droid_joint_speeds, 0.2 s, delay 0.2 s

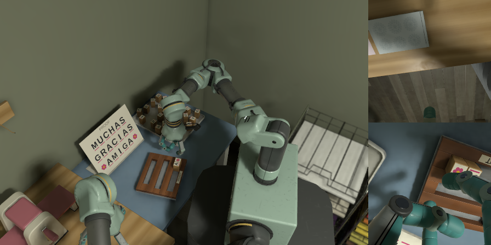R joints 90 58 -81 134 -124 119 138, 357 -250 85, 0 0 -100, 20 98 0, 35, tips 0 27 106, 22 12 146, -22 13 147. L joints 126 47 -100 111 -102 120 -67, 411 227 248, 0 0 -100, 0 -100 0, 142, tips 0 82 147, 71 -41 147, -71 -41 147. Torso joints 257. Base. Camera 119 580 1161, 16 -66 -73, -97 -23 0

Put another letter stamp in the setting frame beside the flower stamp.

[-0.02, 0.27, -0.02, -0.71, -0.12, 0.03, -0.07, 0.75, 0.000, 0.000, 0.000, 0.000, 0.000, 0.000, 0.000, 0.000, 0.000, 0.00, 0.00, 0.00, 0.00, 0.00, 0.00, 0.00, 0.00, 0.000, 0.000, 0.000, 0.000, 0.000, 0.000, 0.000, 0.000, 0.000, 0.000, 0.000, 0.000, 0.00]
